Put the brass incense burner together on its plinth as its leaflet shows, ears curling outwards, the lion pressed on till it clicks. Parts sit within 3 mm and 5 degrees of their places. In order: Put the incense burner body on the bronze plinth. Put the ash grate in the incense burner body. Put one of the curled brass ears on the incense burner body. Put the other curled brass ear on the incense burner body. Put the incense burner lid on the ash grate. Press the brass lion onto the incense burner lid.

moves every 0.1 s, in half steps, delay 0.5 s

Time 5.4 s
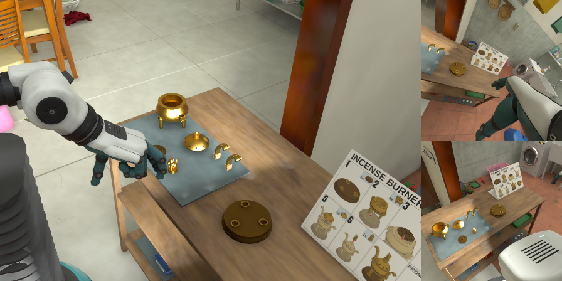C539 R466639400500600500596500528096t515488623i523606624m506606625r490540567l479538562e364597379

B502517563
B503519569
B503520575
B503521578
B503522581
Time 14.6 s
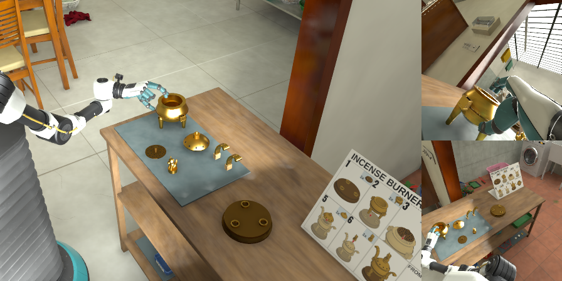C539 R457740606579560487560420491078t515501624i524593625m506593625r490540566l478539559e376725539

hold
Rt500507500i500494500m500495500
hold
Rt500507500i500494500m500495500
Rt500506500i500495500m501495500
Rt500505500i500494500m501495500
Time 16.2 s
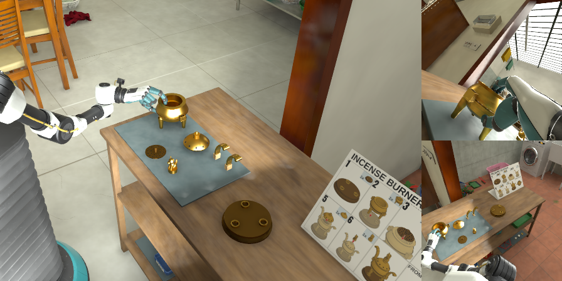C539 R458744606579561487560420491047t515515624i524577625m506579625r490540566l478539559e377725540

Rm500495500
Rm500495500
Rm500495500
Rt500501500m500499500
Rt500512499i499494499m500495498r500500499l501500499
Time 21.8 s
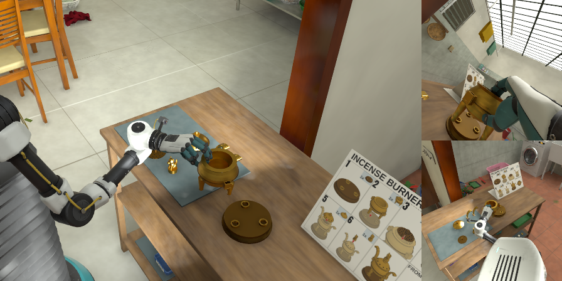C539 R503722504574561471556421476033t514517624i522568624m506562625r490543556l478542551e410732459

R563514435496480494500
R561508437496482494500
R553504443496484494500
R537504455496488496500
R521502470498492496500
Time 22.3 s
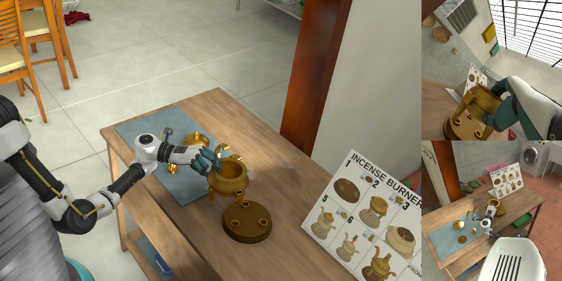C539 R513727496576561477558421481033t514517624i522568624m506562625r490543556l478542551e414728448

R508496484
R500490494
hold
hold
hold
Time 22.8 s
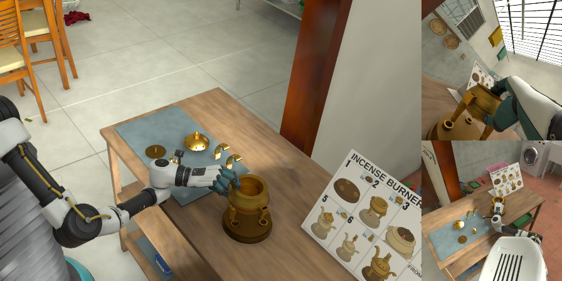C539 R527733483578561486560421491033t514517624i523569625m507563625r490543556l478542551e423714430

hold
hold
hold
R492486500
hold
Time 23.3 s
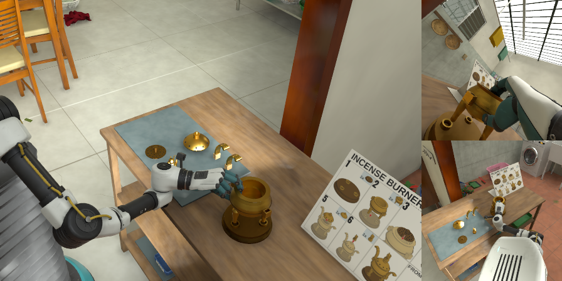C539 R528733481578561487560421491033t514517624i523569625m507563625r490543556l478542551e424712428

R492486500
hold
R494486500
hold
R494492502502498492500
R496500502504496490500
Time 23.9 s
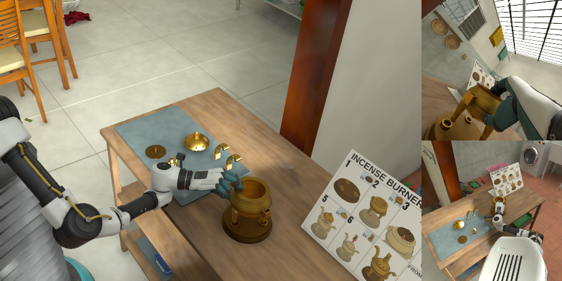C539 R527733481578561487560421491033t514517624i523569625m507563625r490543556l478542551e424712428

R496508504506496490500
R496508502
R494506502t505538488
R494506500
R494504500
R494504498
R494500500
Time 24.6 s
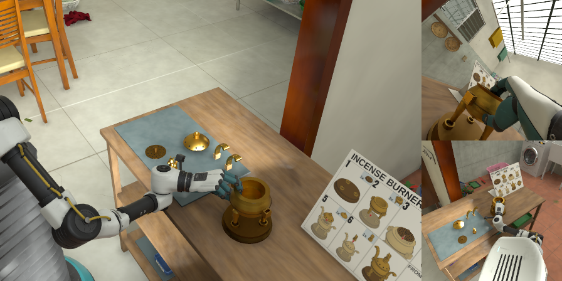C539 R528735482580559490559420490033t514517624i523569625m507563625r490543556l478542551e423713429

R494500498
hold
hold
hold
R500500498500500502500t503519496i500494499m499493497
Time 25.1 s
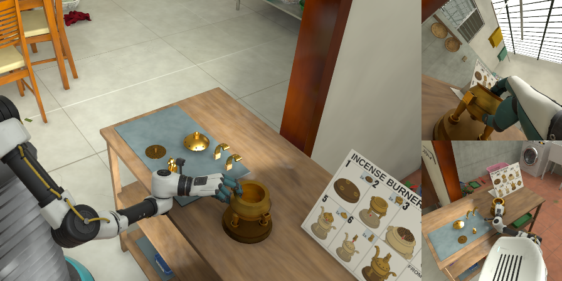C539 R528739482580559491558419490033t514518624i523569625m507563625r490543556l478542551e421716431

R500498498t500499500i500499500m500499500
R498496498t500497500i500501500m500501500
R496494500t500495500i500503500m500503500
R496492500t500492499i500510500m500515499r500499502l500499501
Rt500480500i500523500m499528499r500497503l501498505
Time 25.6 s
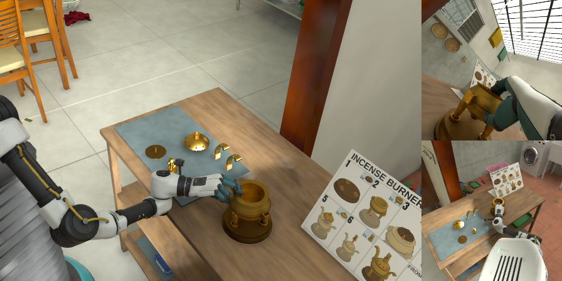C539 R527739482580559491558419490033t514519624i523570625m507564625r490543556l478542551e421716431

Rt500485500i500520500r500498506l500499504
Rt500492500i500509500m500512500r500499504l500499503
Rt501500500l500499504
Rt501502500r500500502l501499504
Ri500499500m500499500l501500504
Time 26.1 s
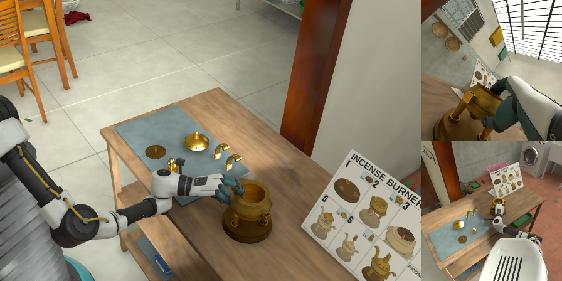C539 R528739482580560491559420490050t515512624i523579625m507575625r490542557l478541551e421716431

Rt500501500r500500502
Rr500500502
R500498502r500500502
Rr500500502
hold
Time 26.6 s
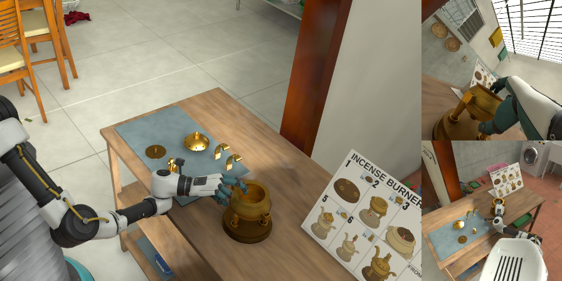C539 R528739482580559491558420490077t515501624i523593625m507593625r490541562l479539558e421716430

hold
R484478504500500498500
R470458507
R470430507500500498500
R482412502
R492400500
R492410506
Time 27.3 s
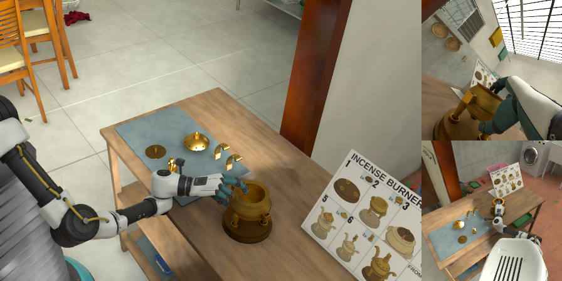C539 R528739482580559491558420490076t515501624i523592625m507592625r490541566l479539560e421716431

R479454536496496506500
R460502571494492512500
R442540597490488514500
R432550609488486514500
R422552608486480520500
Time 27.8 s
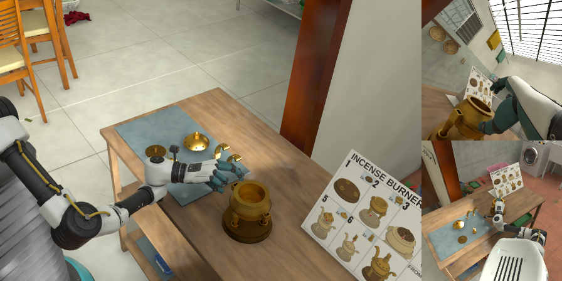C539 R523723483581558491558419490076t515501624i523592625m507592625r490541566l479539560e427704423

R416546600487472530500
R410536588487462540500
R408528582487458546500
R404526584487456548500
R404524588487458548500
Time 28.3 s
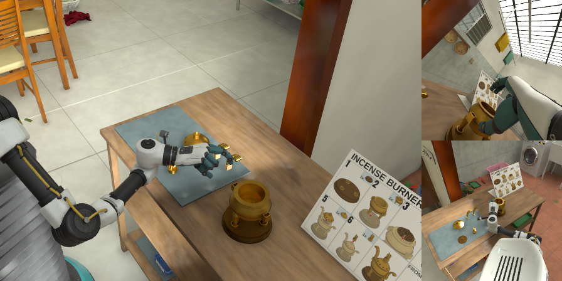C539 R513724499576565493565424498076t515501624i523592625m507592625r490541566l479539560e420719434

R404524594489460546500
R406526600489464544500
R410532602489468540500
R414534604491470536500
R424534598493474532500
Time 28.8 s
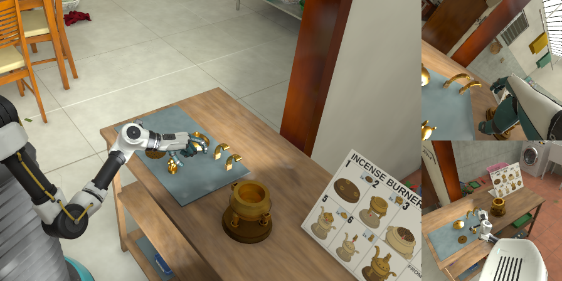C539 R491734522552586503582450527076t515501624i523592625m507592625r490541566l479539560e408732448

R434532585493478528500
R453526561492482522500
R473518537492486514500
R488508516496492508500
hold
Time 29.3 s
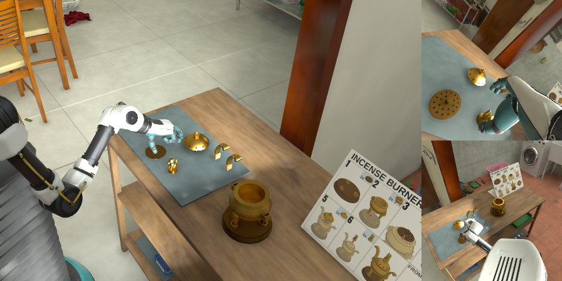C539 R468742546517598505582483555076t515502624i523592625m507592625r490541566l479539560e397737475

hold
hold
hold
hold
R498498496
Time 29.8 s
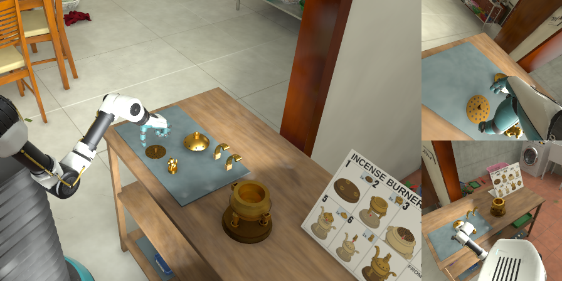C539 R458749559501600500575500566076t515502624i523592625m507592625r490541566l479539560e393735489

hold
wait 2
R498510500t500508500i500494500m500494500
R498526498t500514500i500488500m500488500
R498540498498500500500t500513500i500488500m500488500
R498540498t500512500i500488500m500488500
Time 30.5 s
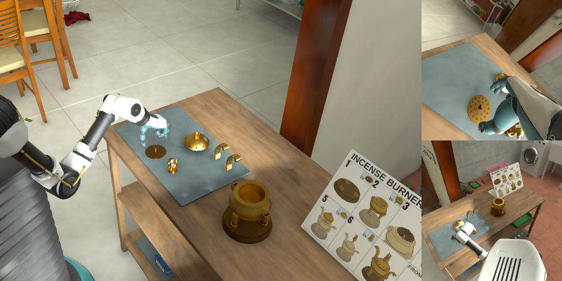C539 R458749559500600500575500567076t515502624i523592625m507592625r490541566l479539560e393735489

R498536498t500510500i500488500m500488500
R498530498t500509500i500490500m500490500
R498516500t500506499i500496499m500496499l500500499
R498504500t500501500i500498500m500498500l500499500
Rt500503499i500497499m500497499l500500499
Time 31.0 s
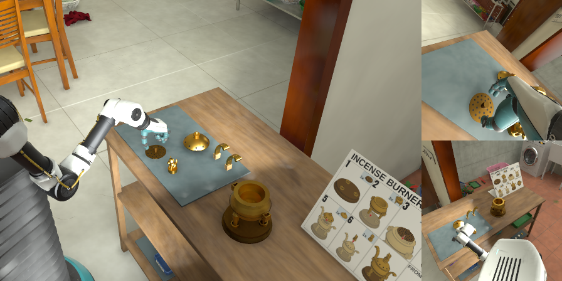C539 R458755559500600500575500567051t515514624i523580625m507580625r490541566l479539560e392736487

Rt501515496i499490498m499491497r500500498l500500498
Rt500504500i500498500m500498500r500499500l500501500
Rt499499501i501499501m500498501r500500501l500500501
Rt499496502i501500501m500499502
Rt500500502i500497501m500497501
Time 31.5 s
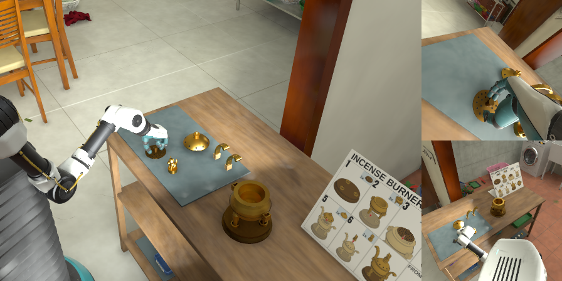C539 R458760559500600500575500566031t515524624i523570625m507570625r490541566l479539559e391737486

Rt500503500i500496500m500496500
Rt500504500i500495500m500495500
Rt500505500i500494500m500495500
Ri500495500m500495500
Rt500504500i500494500m500495500
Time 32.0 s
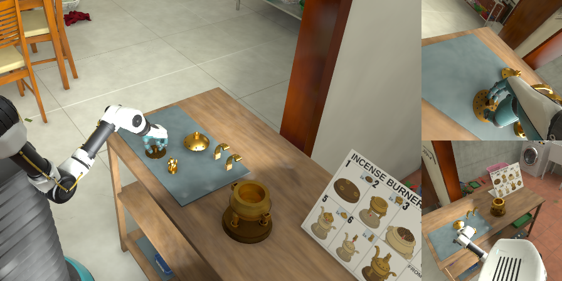C539 R458760559500600500575500566021t515529624i524564625m506564625r490540566l478539559e390737486

Rt500504499i499497499m500498499
Rt501510496i499495497m500496497r500500497l501500498
Rt502517494i498493497m500494496
Rt502517494i498492497r500500497l501501497
R498484500i498491497m499493497r500500497l501500497
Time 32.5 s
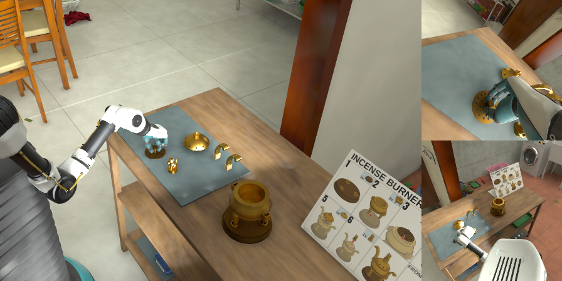C539 R458760559500600500575500566010t515533625i524558626m506558626r490540566l478539560e391737486

R500464498r500500497
R518440494r500500497l500500498
R544424485r500500497l500500498
R573418472500502500500
R595416462r500501497l500501498
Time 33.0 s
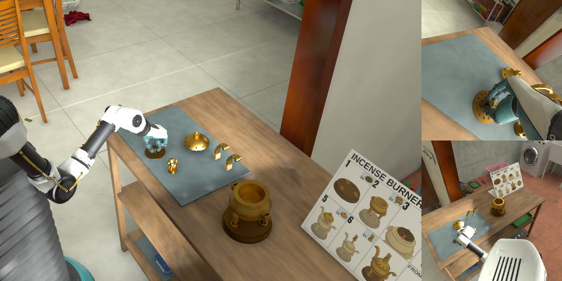C539 R458760559500600499575500566008t515535624i524558625m507557625r490540563l479540557e390737485

R609420452
R613424444
R613430436t501515495r499501499l500501499
R608436428
R606442418500502500500
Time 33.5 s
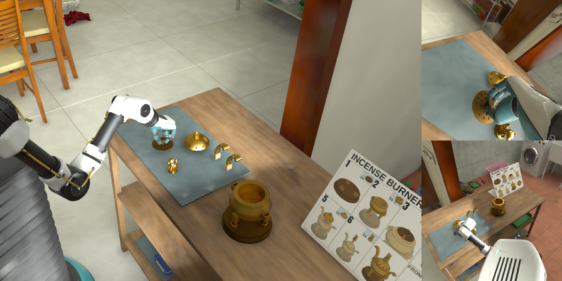C539 R468746555500600500575500566007t515535624i524558625m506556625r491540559l479539554e401733485

R604450410r500501499l500501499
R598458402498500500500
R594464394
R586472388
R581478382
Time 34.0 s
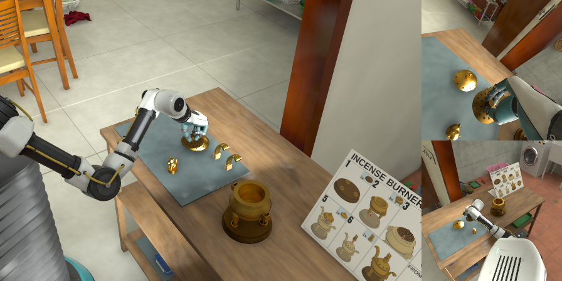C539 R496730540499600499575501566007t515535624i524558625m506556625r490542557l478541552e428719472

R577484378
R573490376502500498500
R567496379
R560500385
R544506405502500498500
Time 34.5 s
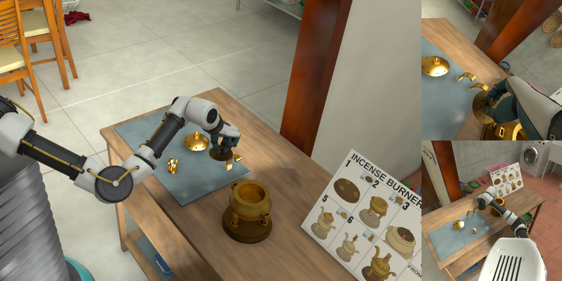C539 R519722515499600498575502566007t515535624i524558625m506556625r490542556l478542551e442700452

R531512431
R515512460
hold
R496498496
hold
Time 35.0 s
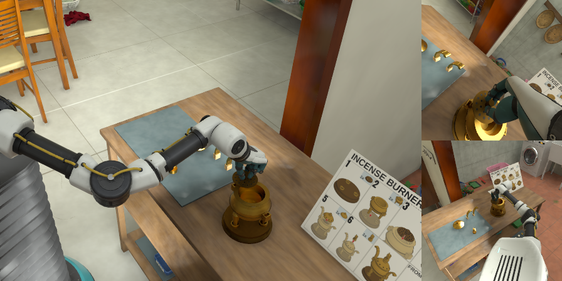C539 R537722487499600499575501566007t515535624i524558625m506556625r490542556l478542551e446683438

hold
hold
hold
hold
R492494500
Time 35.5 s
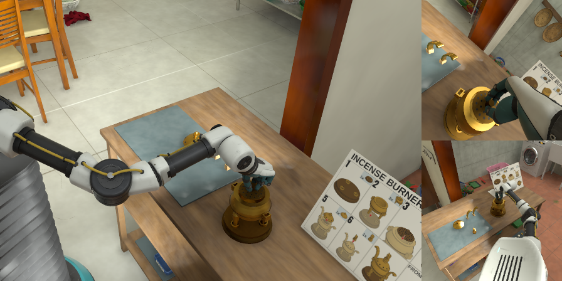C539 R540724480500600500575500566007t515535624i524558625m506556625r490542556l478542551e446682437

hold
Ri498490496m500495498r500501500
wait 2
R496502500502500496500
R494510500504500494500
R494514500504500494500
R494514500504500498500
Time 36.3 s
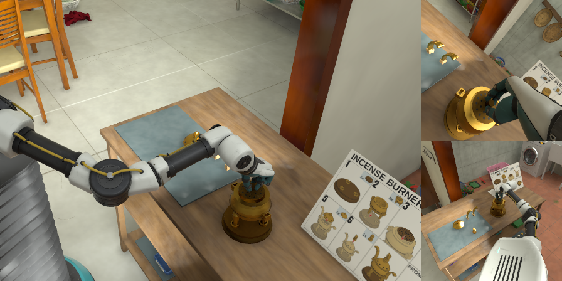C539 R540724480500600500575500566007t515535624i524558625m506556625r490543556l478542551e446681437

R496512500
R494516500
R494516500
R494520498
R494520498
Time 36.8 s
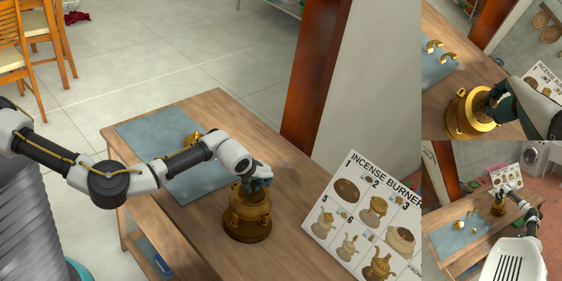C539 R540727480502600502575497566007t515535624i524557625m506557625r490543556l478542551e446680434

R496516498
R496508500
hold
hold
R494498500t502512496i498493497m500496498
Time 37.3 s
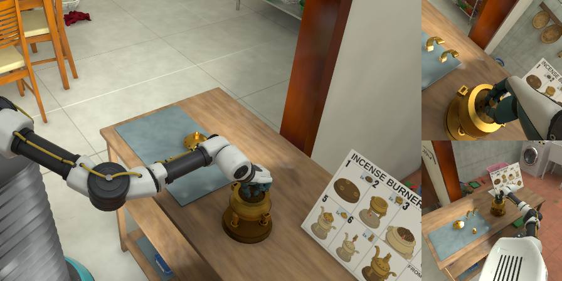C539 R540731480502600503575496566007t515535624i524557625m506557625r490543556l478542551e445683435

R494496500t501504499i499497499m500498499
Rt500499500i500501500m500501500
Rt500497500i500503500m500503500
Rt500495500i500505500m500505500
Rt500494500i500507500m500508500r500498503l501498502
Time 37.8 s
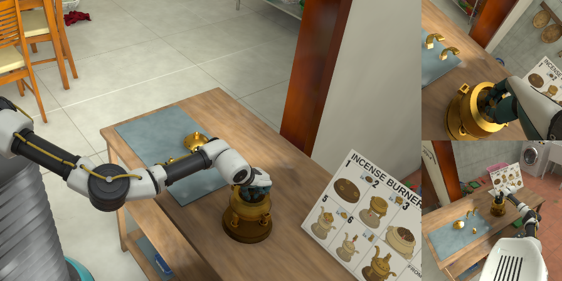C539 R540734480503600503575496566007t515535624i524557625m506557625r490543556l478542551e445685436

R496494500t500496500l500499503
Ri499502500m500503500r500498507l501498506
Rr500500505l500499503
R494484498t501494500i499505500m501506500r500500503l501498503
R494462498i500506500r500500502l500499503
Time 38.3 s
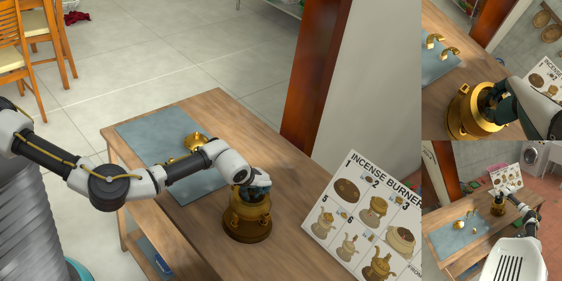C539 R540734480502600503575496566015t514531624i524562625m506561625r490543556l478542551e445685436

R492444512498502498500r500500502
R487440536496502496500
R480454572494500496500r500500502l500500501
R472474607492500496500
R467492633492502496500r500499501
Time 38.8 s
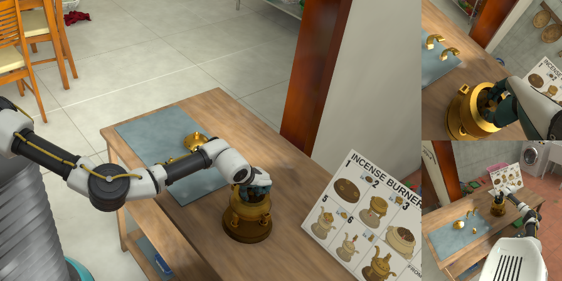C539 R540733480502600503575496566028t515526624i523568625m506569625r490541563l479539557e445684435

R463504639492504494500
R459510637490504492500
R453518633488504490500
R451522631486504490500
R449528629486506488500
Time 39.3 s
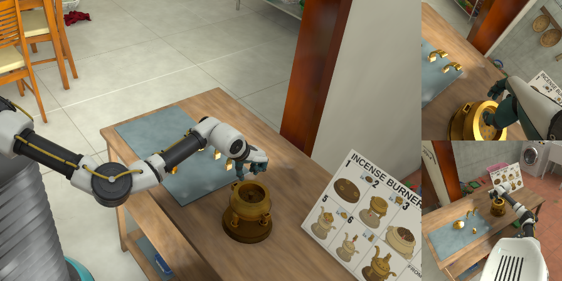C539 R536723495505600498575497566034t515522624i524571625m507572625r490541566l478539559e446687440

R453528623484506488500
R456528613486504490500
R466522591486502492500
R473520565488502494500
R485512536492502494500
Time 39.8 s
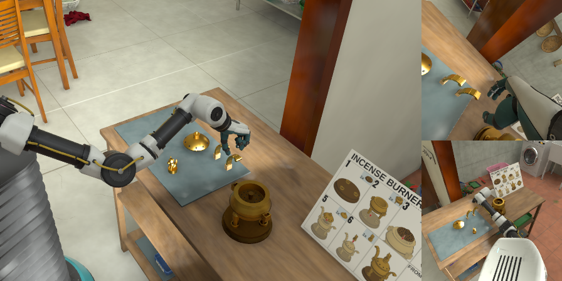C539 R527728528511599489578498563034t515522624i524571625m507572625r490540566l478539559e441704472

hold
hold
hold
hold
hold
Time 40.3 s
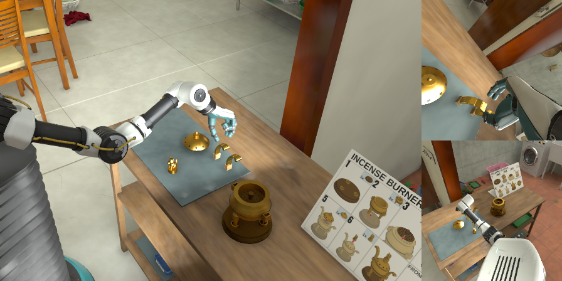C539 R519734550516596478580501561034t515522624i524571625m507572625r490540566l478539559e430706499

R496496500
hold
R498498498
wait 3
R502514496
R506530492502502500500
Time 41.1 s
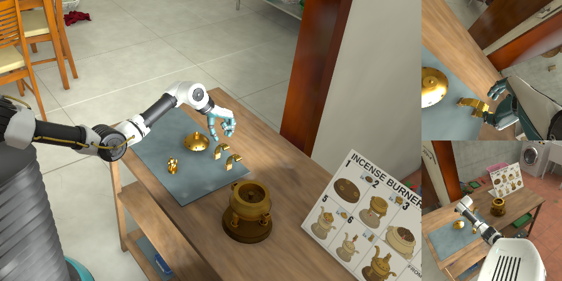C539 R519735551517596477580500560034t515522624i524571625m507572625r490540566l478539559e429706501

R508540488
R506534488
R502520492500500500500
hold
hold
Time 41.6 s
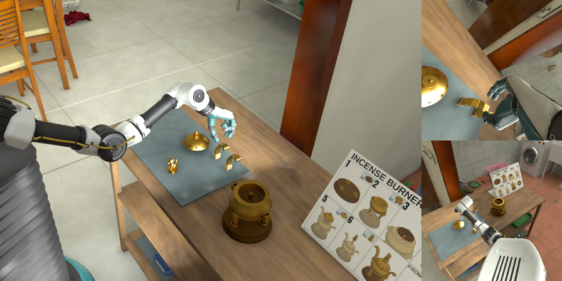C539 R519737551517596477580500560034t515522624i524571625m507572625r490540566l478539559e429706501

hold
R496496500
Rt500504500i500495500m500496500
hold
Ri500495500m500496500
Rt500503500i500495500m500496500
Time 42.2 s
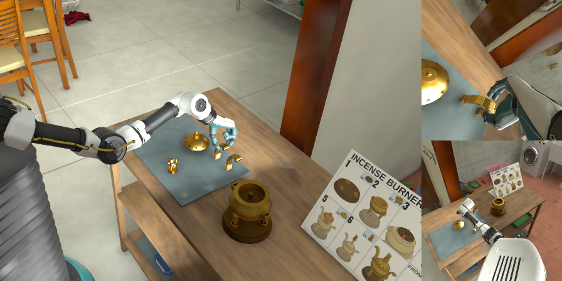C539 R521743549517596477580500560034t515522624i524571625m507572625r490540566l478539559e429707499

Ri500495500m500496500
Rt500503500i500495500m500496500
Rt500503500i500495500m500496500
Rt500498500i500500499m500495500
Rt499500500i500498499m499500500
Rt500511497i499494498m499497498r500500499l501501499
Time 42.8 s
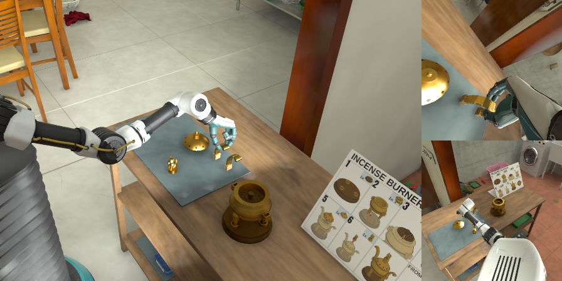C539 R521743549517596477580500560023t515527624i524564625m507566625r490540566l478539559e429707500

Rt502522494i498490497m499494497r500500497l501501497
Rt503526491i498487496m500490495
R498492498r500500497l501500497
R498480496i498486495m500489495r500500497l500500498
R500464496m499489496r500500497l500500498
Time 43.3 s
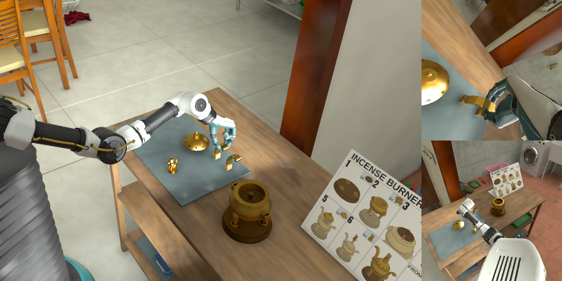C539 R521743549517596477580500560021t515526624i524561625m506562625r490540566l478539559e429707500

R500452494498500500500t502523492i497485495r500500497l500500498
R500444488
R501436468496500500500r500501497l500501498
R505426446496498500500
R510420420494498502500
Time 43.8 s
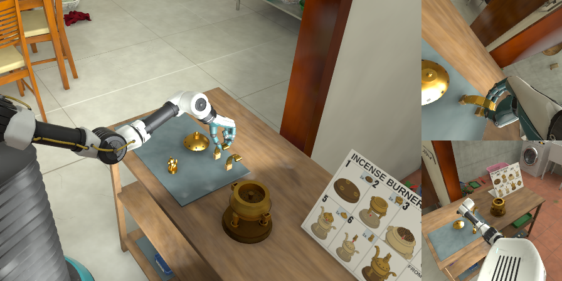C539 R521742549517596477580500560017t516530624i524561625m507562624r490540561l479540555e429707499

R518418402494500502500r499501499l500501499
R528420389494502500500
R534428385494502498500
R542436385494500496500r500501499l500501499
R547442383492500494500
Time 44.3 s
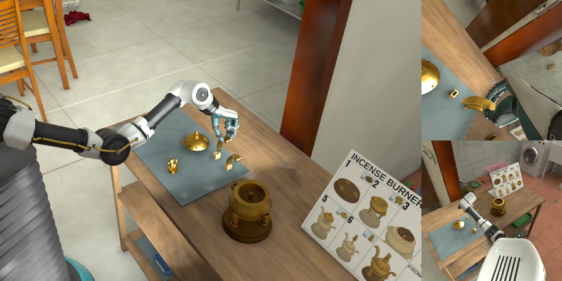C539 R522728542517595475580502560017t515529624i524561626m506562625r491541558l479541552e432705496

R553450383490502492500
R557456383490502492500
R559466383490500492500
R559472383488500492500
R557482381484500492500
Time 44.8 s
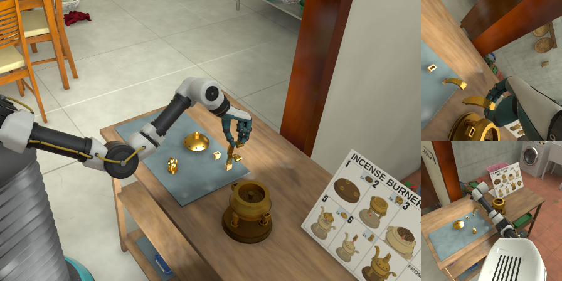C539 R531712515518594470580504560017t515529624i524561626m506562625r490542557l478542551e442700478

R553494381482498494500
R540520395482498496500
R526542417484498496500
R511552450488498496500
R501542476
